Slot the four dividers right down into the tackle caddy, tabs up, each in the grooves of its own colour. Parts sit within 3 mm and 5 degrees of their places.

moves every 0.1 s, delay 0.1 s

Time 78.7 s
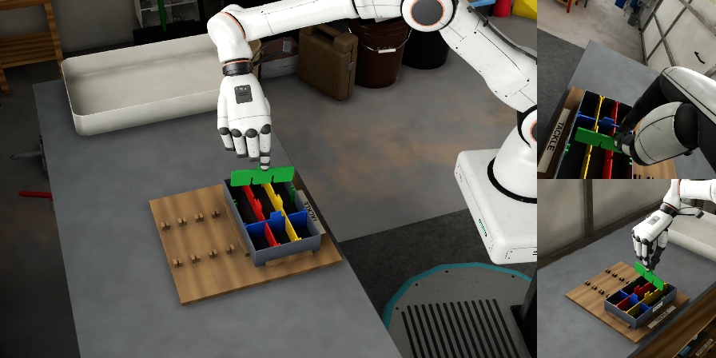C542 R497753544513599491514489402000t521557676i523574678m509564589r485561580l468560572e574665558

hold
R501503499
hold
R501501500
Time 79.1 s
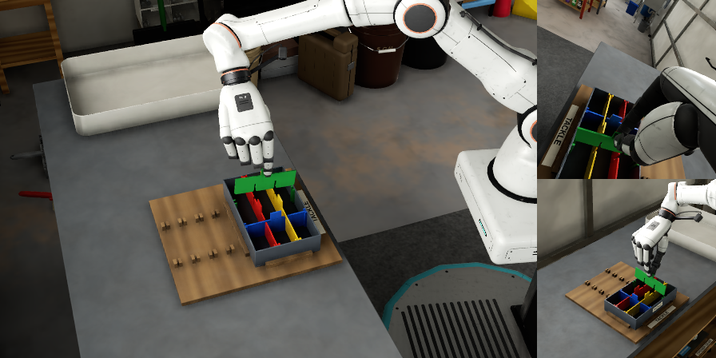C542 R497757544514599491516489402000t521557676i523574678m509564589r485561580l468560572e573666558

hold
hold
R500503500
R499507500499499500500
R500510500
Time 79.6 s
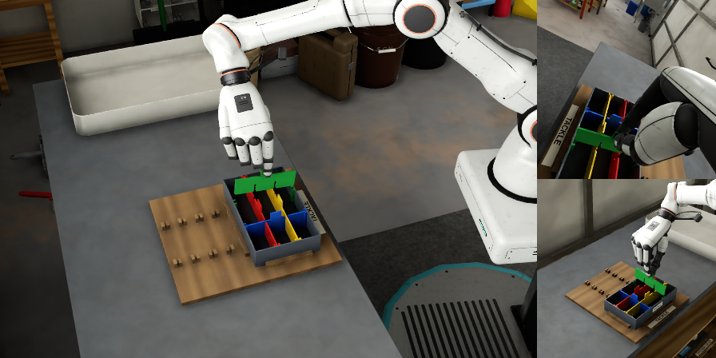C542 R497758544515599491516489402000t521557676i523574678m509564589r485561580l468560572e572668558

R501510500
R502508500
R503506501
R501506500501500497500
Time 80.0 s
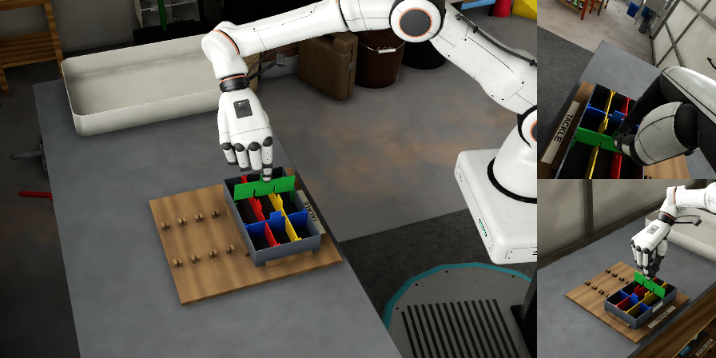C542 R497762544515598490517488402000t521557676i523574678m509564589r485561580l468560572e571669558

R498508499502500494500
R496511498502500494500
R497512498502500496500
R499514499
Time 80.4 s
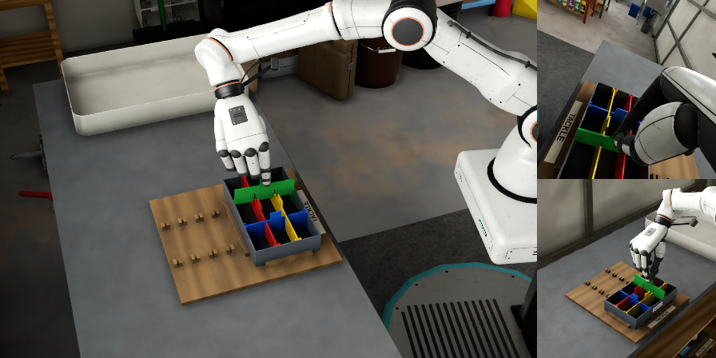C542 R496765543522597493516489402000t521557676i523574678m509564589r485561580l468560572e567676558

R500516500
R501515500500500500500
R501513500
R501508500
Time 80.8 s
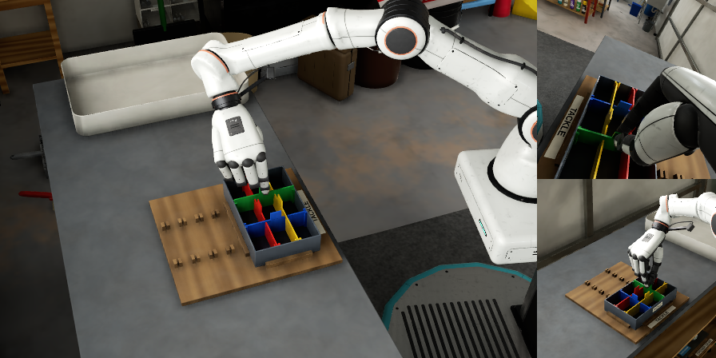C542 R496771543524597493516489402000t521557676i523574678m509564589r485561580l468560572e565679558

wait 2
Rt504524491i505476490
Rt501509497i501491497
Rt500499500i500501500
hold
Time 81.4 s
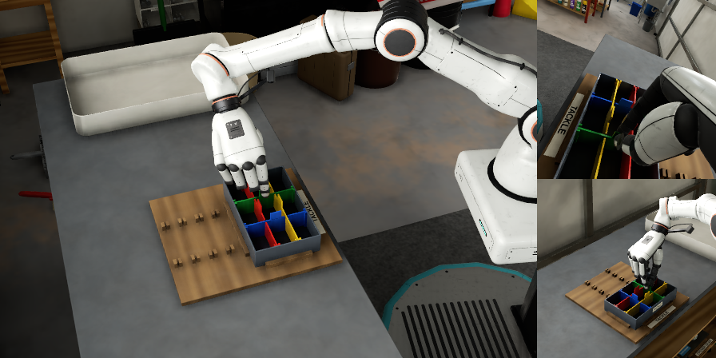C542 R496773543523597493516489402000t521556676i523576678m509564589r485561580l468560572e565679558

Rt500498500i500501500
Rt500498500i500502500
Rt500495500i499506500m500499502r500499501l500499501
Rt500493500i499508499m500497505r500499502l501498505
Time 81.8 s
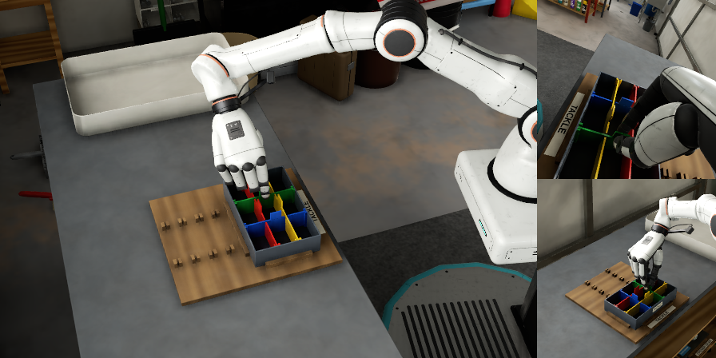C542 R496773543523597493516489402000t521554676i523577678m509564589r485561580l468560572e565680558

Rt500495500i499507500m500496508r500497509l501498504
Ri499504500m500499509r500500507l501497508
R501499500m500500506r500499504l501499503
R501491500m500500505r500500503l500500502
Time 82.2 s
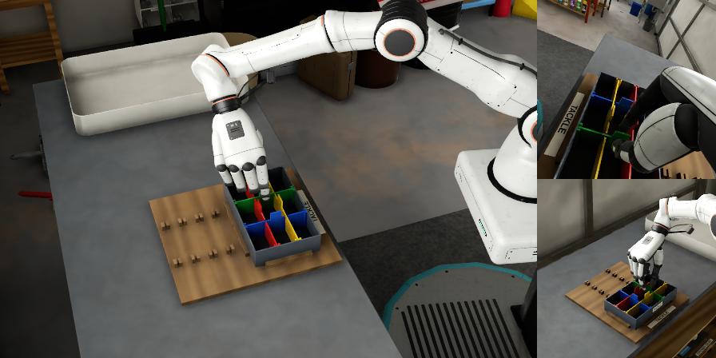C542 R496773543523597493516489402003t521548676i522585678m509561598r486559588l469556579e565679558

R501481500t500497500i499503500m500500503r500500503l501500502
R502471501t500491500i499508500m500500503r500500503
R505464502t500486500i499514500m500501503r500500503l501500502
R513461504t500483500i499517500m499501503l500500502
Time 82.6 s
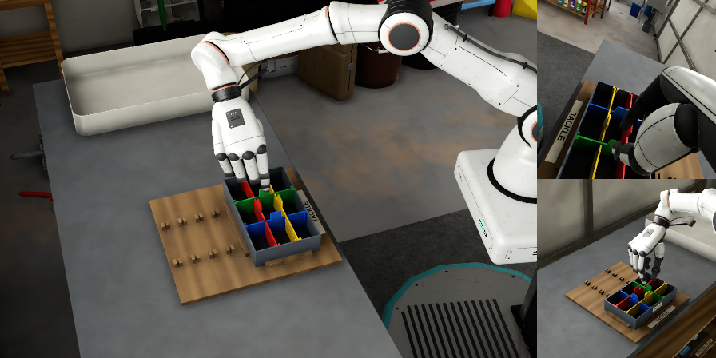C542 R496763543523597493516490402011t521543676i522590678m509561603r486558591l469556581e567676558

R521463507t500486500i500514500r500499502l500500503
R527467509r500499502
R530472510
R527479509i500501500l501499501
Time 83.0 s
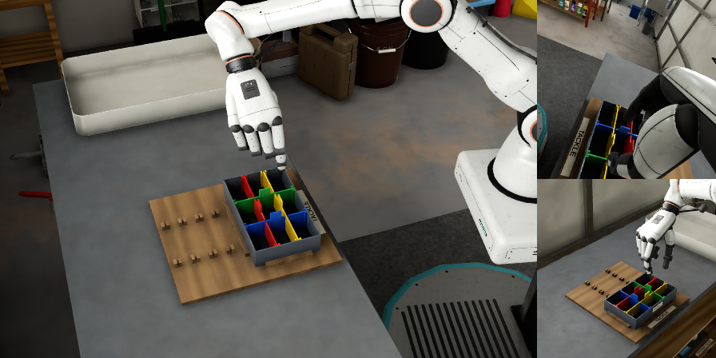C542 R505747546522597493516490402035t521527676i522606678m508562605r486557593l469556584e576663557

R520486507
R511494503
hold
hold
